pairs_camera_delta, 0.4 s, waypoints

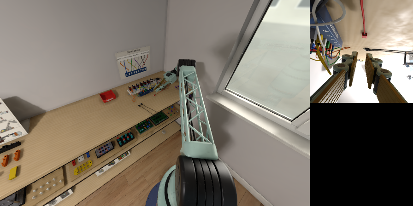R 17 -146 1157, -73 66 -18, 63 53 -57, 20. Base. Camera 751, 0 -73 -68

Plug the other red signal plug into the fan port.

position x=-6 y=+37 z=+28 rotation rx=-0.7 ry=-0.9 rz=+0.1 | base forward=+0 left=+0 turn_left=+0.0
